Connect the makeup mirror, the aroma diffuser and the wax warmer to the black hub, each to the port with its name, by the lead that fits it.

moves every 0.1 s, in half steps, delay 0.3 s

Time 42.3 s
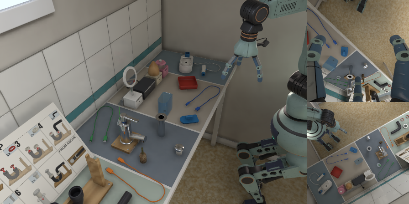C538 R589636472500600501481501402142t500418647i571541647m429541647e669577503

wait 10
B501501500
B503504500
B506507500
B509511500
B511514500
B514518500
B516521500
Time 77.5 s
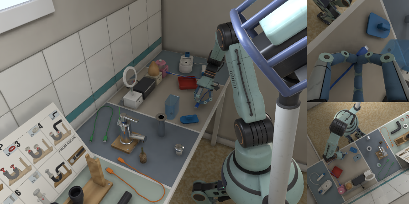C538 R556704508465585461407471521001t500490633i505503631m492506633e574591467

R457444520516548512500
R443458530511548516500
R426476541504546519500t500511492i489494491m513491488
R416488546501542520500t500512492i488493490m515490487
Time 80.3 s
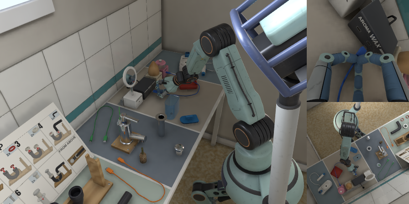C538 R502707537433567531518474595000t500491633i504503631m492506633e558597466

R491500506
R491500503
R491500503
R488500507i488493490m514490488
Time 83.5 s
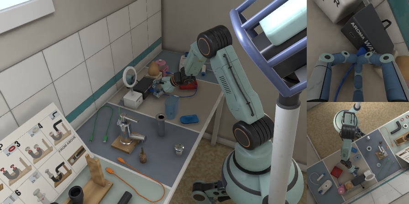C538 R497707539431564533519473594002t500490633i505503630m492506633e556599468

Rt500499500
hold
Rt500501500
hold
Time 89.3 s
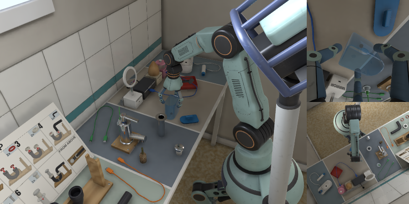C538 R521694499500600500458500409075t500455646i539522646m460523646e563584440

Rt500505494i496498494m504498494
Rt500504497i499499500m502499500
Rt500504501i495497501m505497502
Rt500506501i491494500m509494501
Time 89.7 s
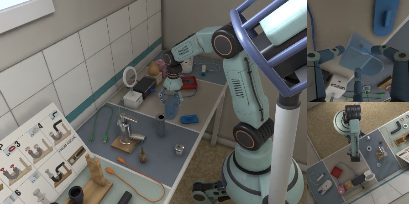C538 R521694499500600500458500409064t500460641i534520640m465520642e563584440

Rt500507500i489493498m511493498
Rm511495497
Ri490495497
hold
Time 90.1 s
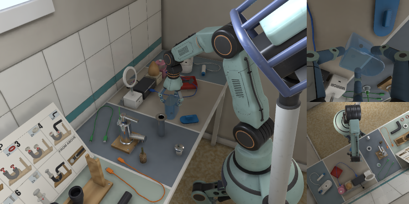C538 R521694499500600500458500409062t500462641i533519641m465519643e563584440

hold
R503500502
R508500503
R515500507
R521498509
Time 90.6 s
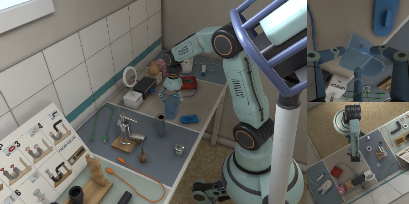C538 R521694499500600500458500409061t500462641i533518641m466519643e563584440

R527498510
R530500512
R532500513
R532498513
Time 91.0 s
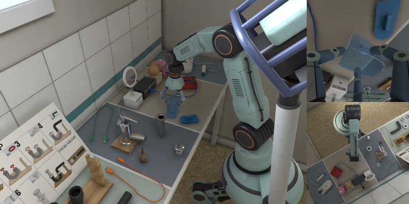C538 R525693501500600500458500409061t500462641i533518641m466519643e564583440

R532498513i489496497
R532498513
R527500513
R522500510
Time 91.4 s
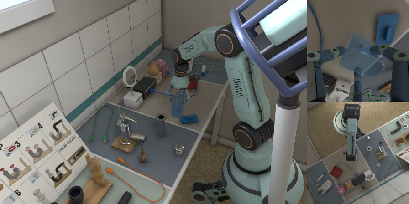C538 R532693504500600500458500409061t500462641i533518641m466519643e566583440

R516500505
R509498504
hold
hold
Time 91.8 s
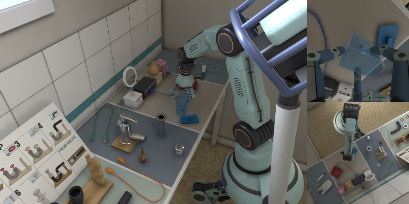C538 R537693506500600500458500409061t500462641i533519641m466519643e567583440

R500500500m511497497
hold
Rt500505499i492497498m509497498
Rt500501500i497499500m503499500
Rt500499501i501500501m499500501
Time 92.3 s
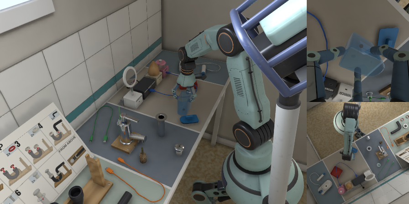C538 R538693506500600500458500409061t500462641i533519641m466520643e567583440

Rt500497504i502501504m497501503
Rt500495505i504502505m496502503
Rt500487504i511507505m489506503
Rt500489502i509506502m492505501
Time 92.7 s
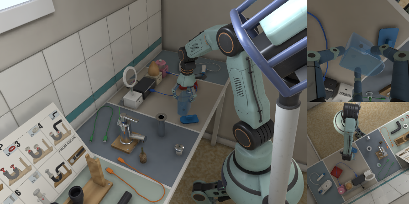C538 R538693506500600500458500409065t500461643i535519643m464520644e567583440

hold
hold
hold
hold
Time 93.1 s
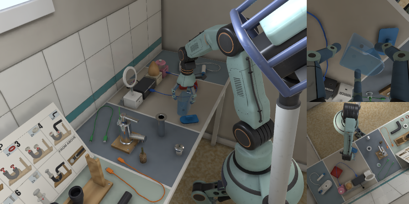C538 R538693506500600500458500409087t500449647i544525647m455525647e567583440

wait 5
R500498500
R500494500
R500488500
R500476500500502500500
R497462498502504501500t500506500i495497500m505497500
R485452493502508504500t500512495i490494496m510494496
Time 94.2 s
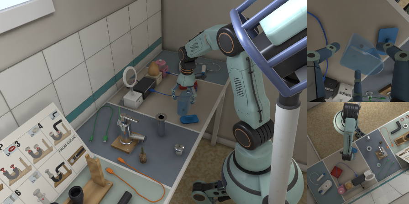C538 R538692506500600500458500409088t500448647i545526647m455526647e567582440

R472446489503512507500t500512494i490494495m511494495
R453452481501516510500t500511491i490494491m510494491
R435464472497516512500t500512489i489494489m511494489
R417478466492516512500t500511492i490494491m510495491
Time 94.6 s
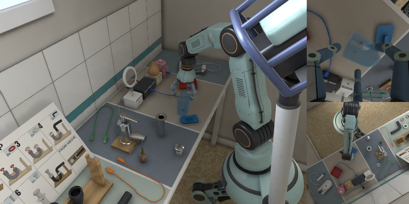C538 R536684505498600502454501411073t500457645i539522645m461522645e570581434

R405490463489516510500i490495495m509495495
R399498461487514509500i491495498m508495498
R398502459485514509500t500502499i490495499m509494499
R398502459485516509500t500502499i495497499m505497499
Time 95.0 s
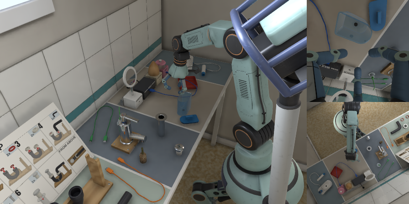C538 R520677499491600500444495418044t500470634i526515634m474515634e569581433

R400502460486516507500t500505500i496497500m505498500
R400502460484516506500t500506500
R397502460483516508500m502499500
R399502461484518506500t500505500
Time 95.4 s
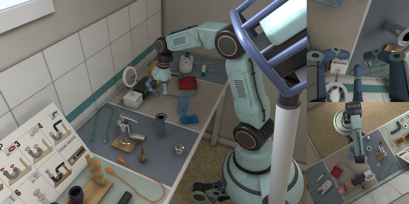C538 R498677490485598492435484426029t500474632i517510632m482510632e562584438

R398500459484518506500t500500499i498499499m501499499
R398502459482518505500t500502498i495498497m504497497
R397502460482518505500t500501499i499499499m501499499
R397502460482518505500t500503499i497498498m503498498
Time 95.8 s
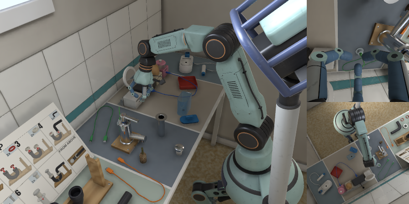C538 R476677481480596483427473437022t500480633i516509633m484509633e552589442

R398502459482520505500t500505499i496498498m505498498
R400502460482520505500t500501502i502502502m498501502
R403506462482520505500t500500501
R413514465482518503500
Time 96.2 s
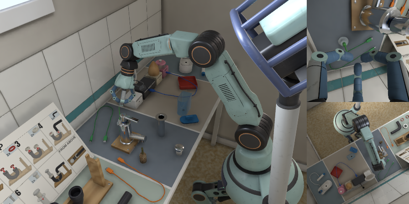C538 R453677472474593474420464452016t500482631i513507631m487507631e540598446

R424524470481518500500t500499500
R442538479482520495500
R458552485482520491500
R470562491483518489500
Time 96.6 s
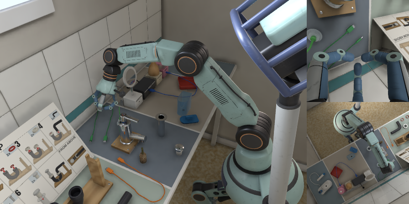C538 R433678464469589467415458469019t500483632i515509633m485508632e528609448

R477566492483518489500
R480568494484518488500
R483566494484518488500
R484560495486516489500
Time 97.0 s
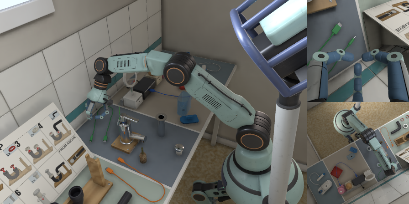C538 R424690460470586460408462487020t500482632i515509633m485509633e520621451

R487550494489514491500
R491536496493510493500
R494522498495506497500
R498510499
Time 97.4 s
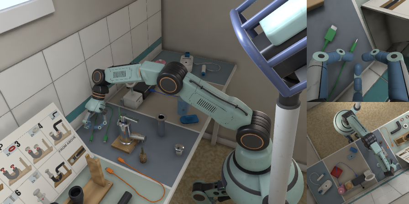C538 R421703459472584454405470502020t500482632i515509633m485509633e515631453

hold
R500500500500500500500
hold
R500500500
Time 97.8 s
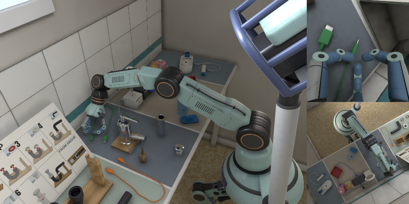C538 R420707458472584453404473507020t500482632i515509633m485509633e514634454

hold
R501504498
R500508496
R499510494
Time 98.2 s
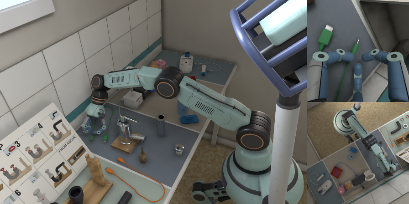C538 R420707458472584453404473507020t500482632i515509633m485509633e514634454

R499510494501500498500
R500510496
R499510497
R500512500
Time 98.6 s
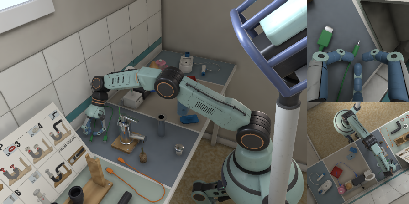C538 R420709457473584453404473507020t500482632i515509633m485509633e513635453

R500512500
R500510500
R500508500
R500510500
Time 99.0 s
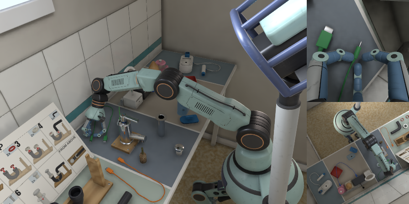C538 R420712457473584453404473507020t500482632i515509633m485509633e513635453

R500510500
R500500500
Rt500499501m499500500
hold
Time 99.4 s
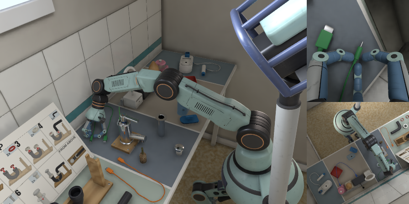C538 R420713457473584453404473507019t500483632i515509633m485509632e513636453

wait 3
R500502500t500505500i496497500m504498500
R500504500
Rt500505500i495497500
R500504500t500504500i495497500m504497500
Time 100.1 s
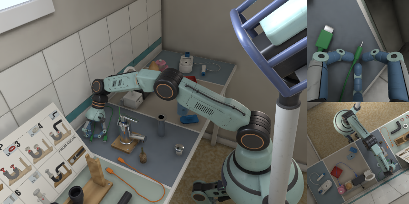C538 R420713457473584453404473507020t500482633i515509633m485509632e513636453

Rt500504500i495497500m504497500
R500506500t500500499i498499499m500499500
Rt500504498i494496496m504497497
Rt500505497i493495495m505496496
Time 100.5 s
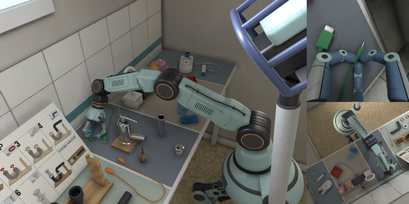C538 R420713457473584453404473507010t500487633i511507634m489507633e513636453

R501508498
R501506498
R498502499m505496497
R498496499t500506497i495494497m505496496
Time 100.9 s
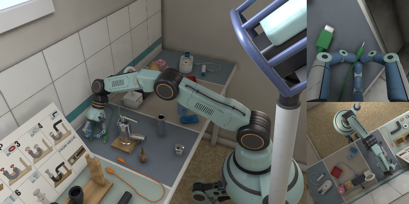C538 R420713457473584453404473507008t500487633i508508632m490507632e513636454

R500486500t500506496i495494496m506495495
R502478501t500507495i495494496m506495495
R501474503t500504497i498498499m504496497
R500476504t500505497i497498499m505496497
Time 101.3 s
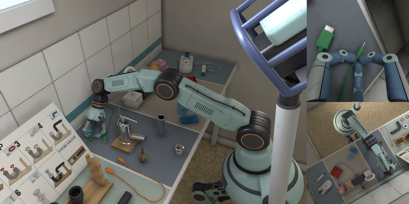C538 R420712457473584453404473507004t500488633i505505631m492506632e513635453

Ri497498498m505495496
R500496500
hold
Rm506495496
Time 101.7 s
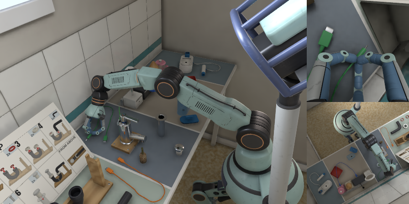C538 R420707458473584453404473507002t500489633i505503630m492506632e514634453

R500498500t500507496i495497497m507495495
R499486502499504502500t500510494i492495494m511492492
R498470503498510503500t500510493i491495493m511492490
R497448508496520507500t500510493i491495493m512491490
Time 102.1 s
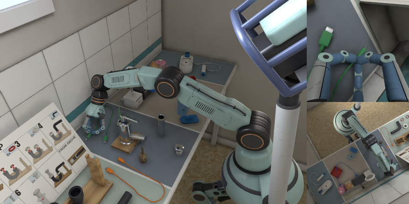C538 R420707458473584453404473507002t500489633i505503630m492506632e514634453

R499428513494528510500i491495493
R502408523492534512500
R508400531492540512500
R515400543491544513500
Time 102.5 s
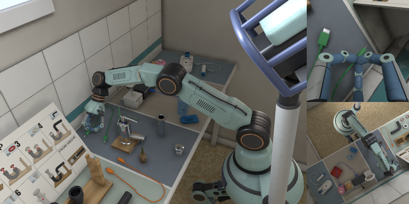C538 R419699459465582454406470518001t500490633i504502630m492507633e519624452

R522404555491546513500t500511492i490494492m513491489
R527410562490548512500i491495493m512491490
R529416566490548512500t500512491i489494491m514490488
R532416568491546513500t500513490i488493489m515489486
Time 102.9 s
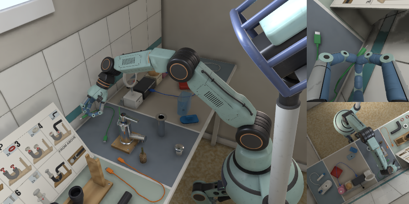C538 R421678467444575464420463547001t500490633i504502630m492507633e531607450

R539420565493542515500t500515489i486492488m517488484
R549428565496538514500t500513490i488493490m515489486
R560438562499530509500t500511492i490494492m513490489
R575448560503526507500i491495493
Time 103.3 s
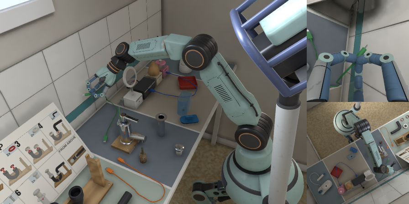C538 R427659482427566482446461574001t500490633i504502630m492507633e544595446

R585464552505522503500i490494492
R593476543503518499500
R599486538502518497500t500513490i488493490m515489487
R604498534502520497500t500514489i487492488m516488485
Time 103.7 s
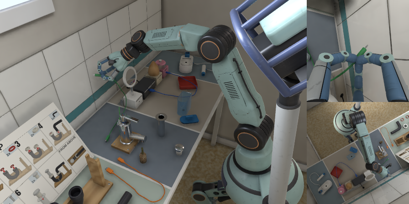C538 R442646495420560499466458584001t500490634i504502630m492507633e557586441

R605506532500520496500t500515489i486492488m517488484
R603508535500520496500
R602510541502522494500
R600508552502524494500
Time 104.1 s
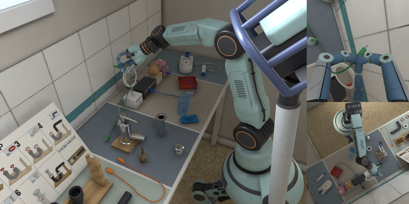C538 R464644504422561511479457588000t500490634i504502630m492507633e568581433

R595508559502524497500t500515488i486492487
R593508562504524498500
R593504562505524496500
R594494558507526497500m517487484
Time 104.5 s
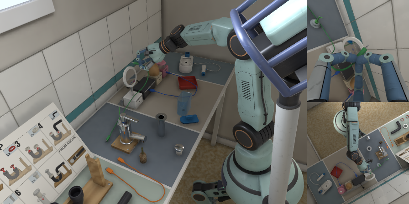C538 R486645514426563524492456590000t500490634i504502630m492507633e574579427

R595486552508526498500
R598474547510524499500
R597464541512524500500
R598460537513526499500
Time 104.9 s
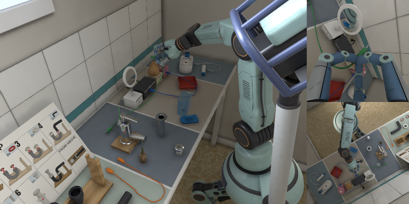C538 R504645525432562538506454588000t500490634i504502630m492507633e575579425

R598456532514526500500
R600454526516524498500
R600456522516524498500
R597462515513526499500
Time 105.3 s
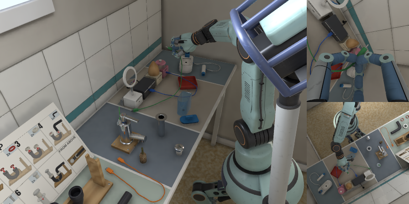C538 R528637536441558557524446580000t500490634i504502630m493507633e577578417

R592472509511524498500
R574496507506518499500
R548522510498512499500
R517558514489506498500t500514489i487493489m515488486
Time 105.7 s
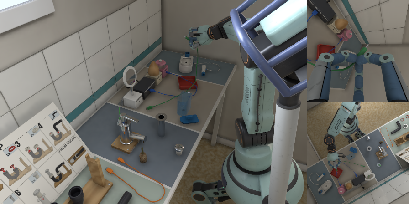C538 R550628540453551572537438569000t500490634i504502630m493507633e575579410

R494582517484500499500t500512492i490494492m512490489
R478596519481496500500
R467604522478492500500
R458604525478490500500t500512491i489494491m513489488
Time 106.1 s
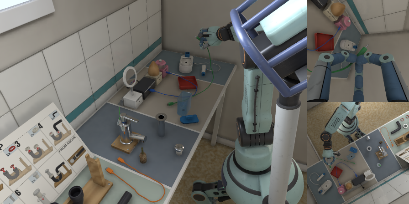C538 R558636542458554573542440568000t500490634i504502631m493507633e575579415

R454598527479488499500t500513490i487493489m514488486
R450596530482488498500t500515488i486492487m516487484
R446594532484488499500m516486484
R442592532487488499500i485491487
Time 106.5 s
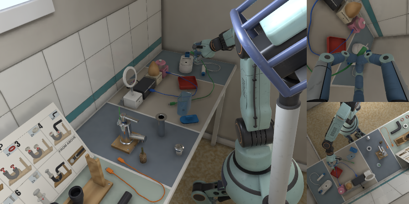C538 R551658547454565561537452579000t500491634i504502631m493508633e575579434

R441588533488488500500i485491486m516486484
R436582537491486499500
R433580538496486500500
R437574535497488501500
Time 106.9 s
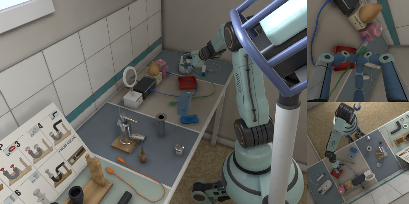C538 R540677552451571550530460587000t500491634i504502631m494508633e573584449

R443570530496490500500
R457560522496492500500
R471550515
R483534508500498500500t500514489i487492488m514487486
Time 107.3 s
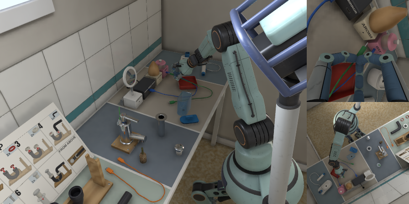C538 R524696561447574540520465592000t500490634i504502631m494508633e565596471

R492520505500498500500t500512491i489494491m512489489
R499510502
R500502500500500500500
hold
